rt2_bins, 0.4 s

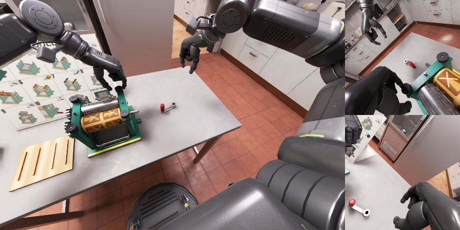R 504 -277 1011, -1 0 -100, 99 16 -1, 21, tips 15 22 124, 15 72 125, 6 44 74, -10 40 66, -21 39 59. L 544 4 960, 0 0 -100, 15 99 0, 19, tips 15 -23 124, 15 -71 125, 6 -43 74, -10 -41 65, -21 -39 59. Base. Camera 143 -35 1264, 52 -29 -80, -40 -91 6

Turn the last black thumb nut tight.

0 128 128 128 128 128 128 200 128 128 128 128 128 128 128 128 128 128 128 128 128 128 128 113 112 128 128 128 174 204 128 128 128 128 129 128 128 128 128 128 129 128 128 128 128 128 128 128
